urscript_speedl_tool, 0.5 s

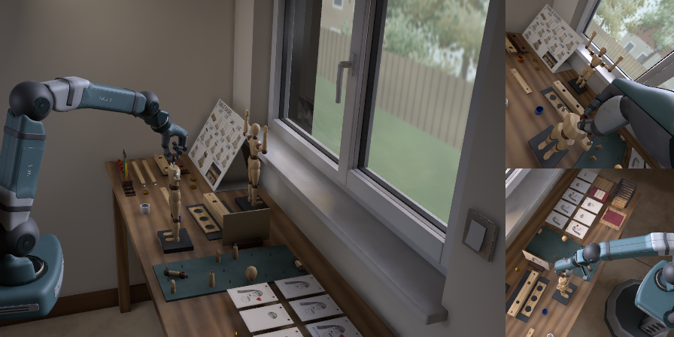R -225 688 1721, -8 99 12, 78 -2 63, 5, tips 15 32 125, 16 61 125, 6 44 68. Base. Camera 1004, 1 39 92, 100 -4 0

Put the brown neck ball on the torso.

speedl(in_tool([-0.007, -0.002, 0.040, 0.00, 0.00, 0.00]), a=5)
rq_move(255)
set_thumb([0.000, 0.000, 0.000])
set_index([0.000, 0.000, 0.000])
set_middle([0.000, 0.000, 0.000])
set_base([0.000, 0.000, 0.000])
